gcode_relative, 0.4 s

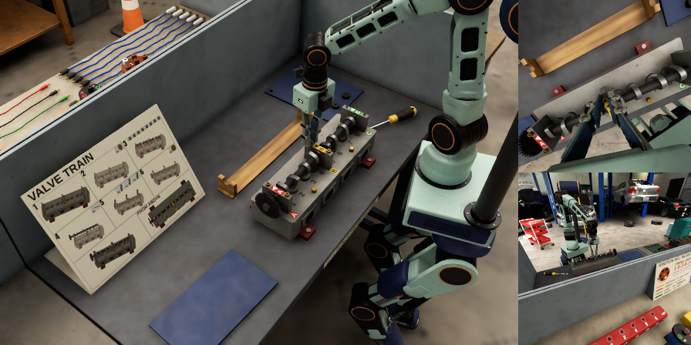R 396 48 169, -1 0 -100, -48 -88 1, 16. Base. Camera 159 1109 1140, 24 -65 -72, -94 -34 0

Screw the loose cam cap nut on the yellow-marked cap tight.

G91 G1 X0.0 Y-0.3 Z0.0 A0.0 B0.0 C0.4 S1.4
